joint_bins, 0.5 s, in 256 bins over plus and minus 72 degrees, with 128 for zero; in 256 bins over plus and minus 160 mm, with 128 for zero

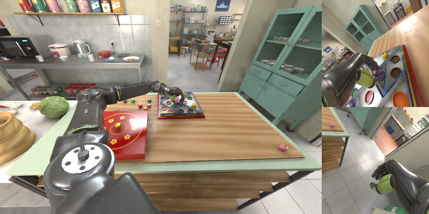R joints 103 105 -59 126 -88 96 -146, 289 -445 229, 0 0 -100, 97 -25 0, 15, tips 15 32 125, 21 62 125, 4 62 125, -12 62 122, -27 64 109. L joints 72 74 -74 88 95 -32 -13, 580 404 65, 32 -10 -94, -88 33 -34, 22, tips 15 -29 124, 24 -66 125, 6 -67 125, -10 -42 59, -21 -40 54. Torso joints 314. Base. Head 46 37. Camera 81 62 476, 56 57 -60, 71 -70 0

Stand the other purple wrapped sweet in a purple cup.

128 128 128 128 128 128 128 39 128 128 128 128 128 128 128 128 128 128 128 128 128 128 128 125 127 128 127 128 131 126 73 128 134 129 128 124 129 128 123 129 128 128 128 128 128 128 129 128 128 128 128 128
